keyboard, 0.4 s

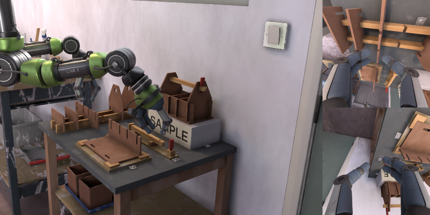R -2 383 995, 21 93 30, -83 1 56, 28, tips 0 -23 145, 12 22 147, -12 22 147. L -304 427 1449, 5 95 -30, 81 14 57, 28, tips 0 23 145, 12 -22 146, -12 -22 146. Base. Camera 553, 1 30 95, 100 -3 0

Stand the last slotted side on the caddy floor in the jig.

R> x1 L> a3 f12 w3
